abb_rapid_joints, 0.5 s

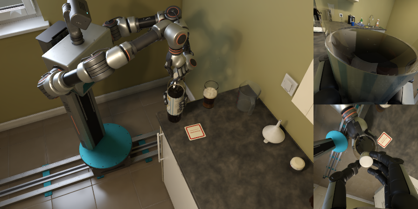R joints 125 -3 -99 61 126 -98 70, 599 44 338, 0 0 -100, 99 -11 0, 21, tips 0 -18 145, 23 17 146, 0 20 147, -23 10 144. L joints 102 40 -118 97 -138 -25 -34, 607 22 159, 29 -95 -10, -95 -29 9, 58, tips 0 41 144, 23 -32 145, 0 -35 146, -23 -39 146. Torso joints 690. Base. Camera 1011 -816 1250, -34 55 -76, 87 48 -4
T_ROB_R: MoveAbsJ [125.2,-3.4,-99.1,60.9,126.0,-97.8,70.3], vmax, fine, tool0;
T_ROB_R: g_MoveTo 20.5;
T_ROB_R: Set_thumb [0.0,-17.8,144.9];
T_ROB_R: Set_index [23.0,17.3,146.3];
T_ROB_R: Set_middle [0.0,20.4,147.2];
T_ROB_R: Set_ring [-23.0,10.1,143.9];
T_ROB_L: MoveAbsJ [102.2,40.0,-118.3,96.5,-138.0,-25.0,-34.3], vmax, fine, tool0;
T_ROB_L: g_MoveTo 58.3;
T_ROB_L: Set_thumb [0.0,40.7,143.7];
T_ROB_L: Set_index [23.0,-31.8,145.4];
T_ROB_L: Set_middle [0.0,-35.3,145.7];
T_ROB_L: Set_ring [-23.0,-38.9,146.0];
Set_torso [690.3];
Set_base [0.0,0.0,0.0];

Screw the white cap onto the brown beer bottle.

T_ROB_R: MoveAbsJ [130.6,-5.4,-108.2,60.7,135.3,-93.3,117.3], vmax, fine, tool0;
T_ROB_R: g_MoveTo 5.4;
T_ROB_R: Set_thumb [0.0,-5.7,140.8];
T_ROB_R: Set_index [23.0,11.1,144.2];
T_ROB_R: Set_middle [0.0,8.4,144.2];
T_ROB_R: Set_ring [-23.0,10.8,144.9];
T_ROB_L: MoveAbsJ [102.6,40.0,-118.4,96.8,-138.2,-24.6,-34.5], vmax, fine, tool0;
T_ROB_L: g_MoveTo 43.4;
T_ROB_L: Set_thumb [0.0,16.8,139.4];
T_ROB_L: Set_index [23.0,-20.9,144.1];
T_ROB_L: Set_middle [0.0,-21.7,143.8];
T_ROB_L: Set_ring [-23.0,-23.7,144.1];
Set_base [-0.1,0.0,0.0];
